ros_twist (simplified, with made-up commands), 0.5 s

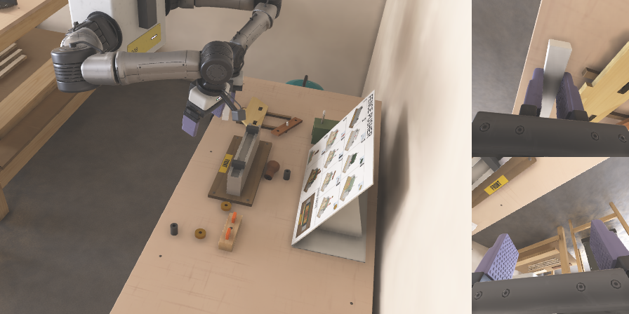R 520 -413 288, -21 4 -98, -18 -98 0, 94. L 387 55 46, 1 0 -100, 94 33 1, 20. Base. Camera 965 -1311 989, -28 72 -63, 91 41 6

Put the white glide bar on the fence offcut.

right_twist: {linear: {x: 0.000, y: 0.000, z: 0.000}, angular: {x: 0.00, y: 0.00, z: 0.00}}
right_gripper: {position: 0.094}
left_twist: {linear: {x: 0.000, y: 0.001, z: 0.014}, angular: {x: 0.00, y: 0.00, z: 0.00}}
left_gripper: {position: 0.000}
cmd_vel: {linear: {x: 0.000, y: 0.000}, angular: {z: 0.000}}
